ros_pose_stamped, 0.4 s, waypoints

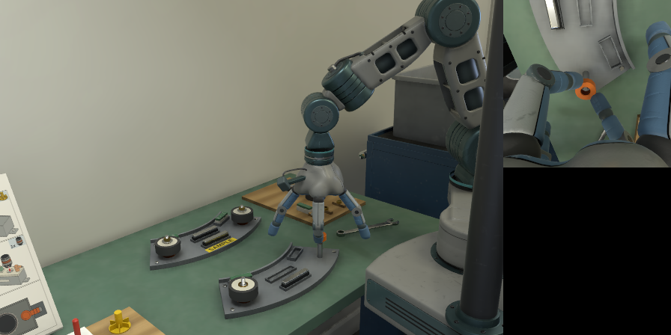R 336 144 73, 0 0 -100, 76 -65 0, 22, tips 0 -20 157, 98 0 156, 0 20 157, -97 0 156. Camera -448 787 582, 80 -49 -34, -53 -85 -4
pose: {position: {x: 0.3358, y: 0.1444, z: 0.0734}, orientation: {x: -0.908, y: -0.420, z: 0.001, w: 0.001}}
gripper: {position: 0.0217}
thumb: {thumb_x: 0.0000, thumb_y: -0.0205, thumb_z: 0.1566}
index: {index_x: 0.0982, index_y: 0.0000, index_z: 0.1556}
middle: {middle_x: 0.0000, middle_y: 0.0202, middle_z: 0.1567}
ring: {ring_x: -0.0969, ring_y: 0.0000, ring_z: 0.1557}

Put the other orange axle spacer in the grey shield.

pose: {position: {x: 0.3355, y: 0.1444, z: 0.0635}, orientation: {x: -0.908, y: -0.420, z: 0.001, w: 0.001}}
gripper: {position: 0.0067}
thumb: {thumb_x: 0.0000, thumb_y: -0.0113, thumb_z: 0.1523}
index: {index_x: 0.0981, index_y: 0.0000, index_z: 0.1557}
middle: {middle_x: 0.0000, middle_y: 0.0063, middle_z: 0.1495}
ring: {ring_x: -0.0970, ring_y: 0.0000, ring_z: 0.1557}
